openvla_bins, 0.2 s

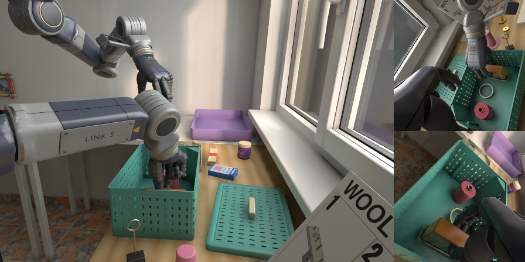R -82 143 589, -2 97 26, 7 -25 96, 25, tips 14 25 124, 24 65 126, 6 66 125, -9 40 59, -20 38 54. L -122 -64 684, -2 95 30, -70 -23 67, 77, tips 15 0 124, 24 -92 125, 7 -93 125, -10 -40 66, -21 -39 59. Base. Camera 403, 2 -95 -30

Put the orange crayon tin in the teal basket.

127 130 128 129 127 127 27 128 128 128 128 128 128 128 128 128 128 128 128 128 128 128 128 128 128 128 128 128 204 128 128 128 128 128 128 128 128 128 128 128 128 128 128 128 128 128 128
